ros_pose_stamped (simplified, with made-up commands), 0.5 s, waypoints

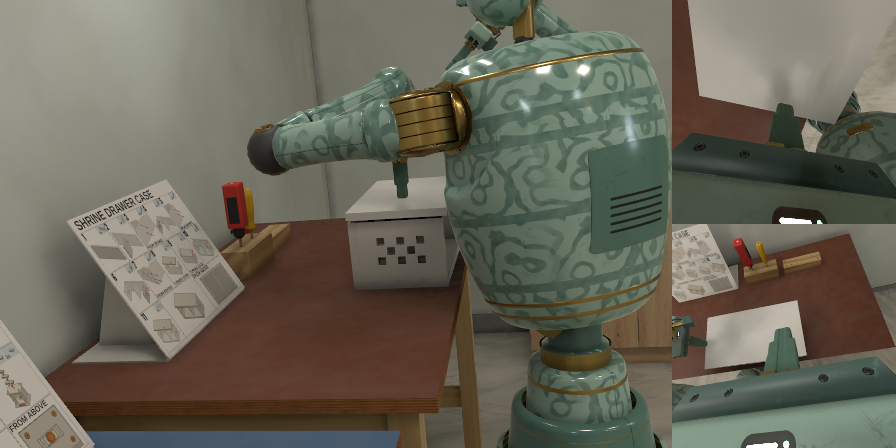R 527 -176 1234, 47 54 -70, 76 -65 0, 0. L 346 115 1005, 2 0 -100, -67 -74 -1, 0. Base. Camera -1016 1014 1297, 86 -47 -21, -49 -86 -11
right_pose: {position: {x: 0.5268, y: -0.1758, z: 1.2343}, orientation: {x: -0.837, y: -0.387, z: -0.352, w: 0.160}}
right_gripper: {position: 0.0000}
left_pose: {position: {x: 0.3456, y: 0.1150, z: 1.0052}, orientation: {x: -0.933, y: 0.361, z: -0.007, w: 0.003}}
left_gripper: {position: 0.0000}
base: {forward: 0.0000, left: 0.0000, turn_left: 0.000}

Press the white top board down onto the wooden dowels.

right_pose: {position: {x: 0.5835, y: -0.1347, z: 1.1670}, orientation: {x: -0.667, y: -0.718, z: -0.198, w: 0.014}}
right_gripper: {position: 0.0001}
left_pose: {position: {x: 0.3459, y: 0.1148, z: 1.0021}, orientation: {x: -0.931, y: 0.364, z: -0.003, w: 0.003}}
left_gripper: {position: 0.0012}
base: {forward: 0.0001, left: 0.0000, turn_left: 0.001}
